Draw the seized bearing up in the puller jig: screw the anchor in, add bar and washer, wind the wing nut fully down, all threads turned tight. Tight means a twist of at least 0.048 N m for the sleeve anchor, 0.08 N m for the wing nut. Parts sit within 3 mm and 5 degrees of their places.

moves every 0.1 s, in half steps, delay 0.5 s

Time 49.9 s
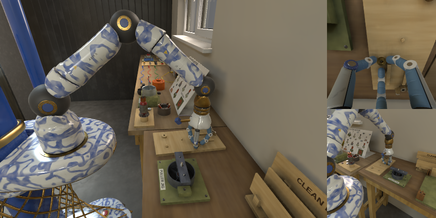C528 R536616383500600500538500593027t500479647i519511647m481510646e468505390

Rt500506500i494497500m504498500
Rt500506500i495497500m504498500
Rt500506499i499499499m504498500
R500500500t500506500i500500499m505497500
Rt500501500
Rt500503498i494497498m504497498
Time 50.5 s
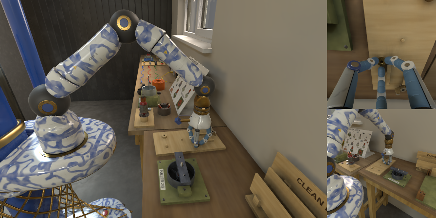C528 R536616383500600500538500593016t500485647i514508647m485508647e468505390

Rt500506496i491495496m507495495
hold
Ri491495496
Rt500506497
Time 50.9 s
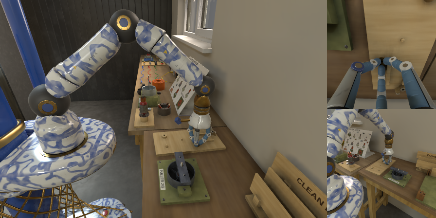C528 R536615383500600500538500593009t500490648i512507647m489507648e468504390

hold
hold
R500486500
R498466498
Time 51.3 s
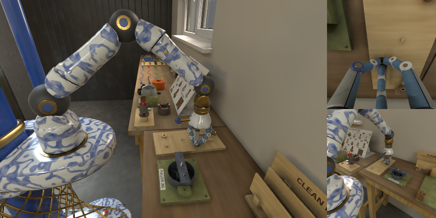C528 R535615384500600500538500593009t500490647i512507647m488506647e468505390

R495438493500504500500
R490420485500508500500
R487430474500510500500t500502501i499499501m501500502
R490464481
